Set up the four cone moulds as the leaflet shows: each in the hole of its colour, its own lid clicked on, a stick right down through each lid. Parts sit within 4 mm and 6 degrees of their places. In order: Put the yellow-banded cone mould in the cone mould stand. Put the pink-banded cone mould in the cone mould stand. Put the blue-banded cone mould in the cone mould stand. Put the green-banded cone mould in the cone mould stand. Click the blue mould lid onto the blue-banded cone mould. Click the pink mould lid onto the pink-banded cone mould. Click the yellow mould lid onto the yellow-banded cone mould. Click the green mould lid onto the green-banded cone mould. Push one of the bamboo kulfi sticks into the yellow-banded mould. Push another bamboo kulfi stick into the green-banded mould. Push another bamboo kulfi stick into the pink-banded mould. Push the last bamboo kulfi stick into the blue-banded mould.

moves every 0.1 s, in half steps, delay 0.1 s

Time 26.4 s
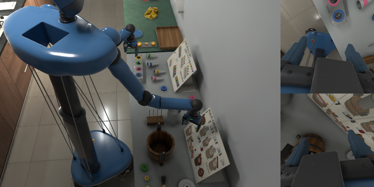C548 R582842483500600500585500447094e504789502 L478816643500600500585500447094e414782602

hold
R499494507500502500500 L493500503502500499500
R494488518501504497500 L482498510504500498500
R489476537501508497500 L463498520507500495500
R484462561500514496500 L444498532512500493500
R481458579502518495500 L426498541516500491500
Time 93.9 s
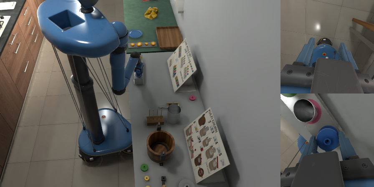C548 R494868644512596524590500456052e458828557 L380873746499600509600500507058e386827662

R499510498
R498498496
R499486498
R500476500
R500480500
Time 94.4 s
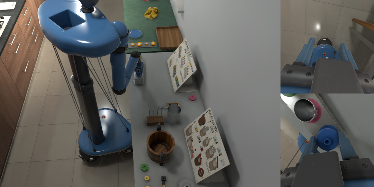C548 R494865644511597523590500456052e459828558 L381874746499600508600500507058e386827663

hold
hold
hold
R500506500
R500512500
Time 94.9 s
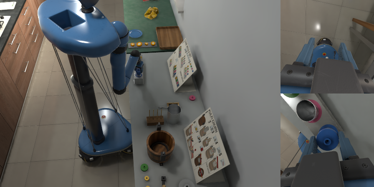C548 R494865644511597523590500456052e459828558 L380873746499600508600500507058e386827663

R499514498
R499514498500500500511
R500508500
hold
hold
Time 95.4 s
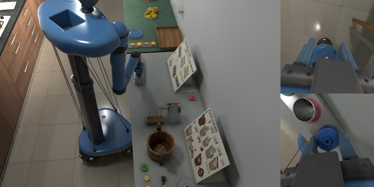C548 R494867644511597523590500456060e458828558 L380873746499600508600500507058e386827663

hold
hold
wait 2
R500488500
R503474497500500500505
R513462479500502500500
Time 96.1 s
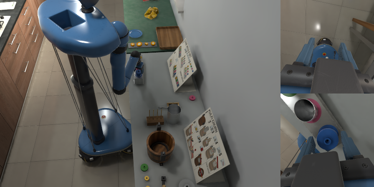C548 R494865643511597523590500456063e459828558 L380873746499600508600500507058e386827663

R524456460500506500500
R538472435500508500500
R549492419500510500500
R558500415500510500500
R565500421499510498500
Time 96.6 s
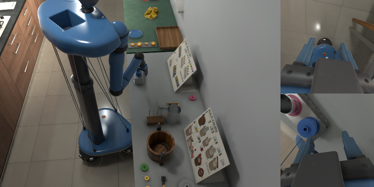C548 R505859626512597523586501449068e451826553 L380873746499600508600500507058e386827663

R573500431499512498500
R582502438499512498500
R590502445497510499500
R593500453497510499500
R596500456499512498500
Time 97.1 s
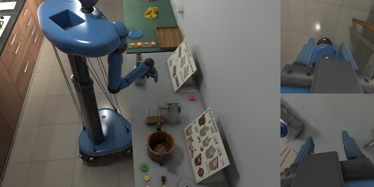C548 R528858609515597521581501441068e451827562 L380874746499600508600500507058e386827663

R596500456499512498500
R595500456497510499500
R595500458497510499500
R595500458500512500500
R597500457500512500500
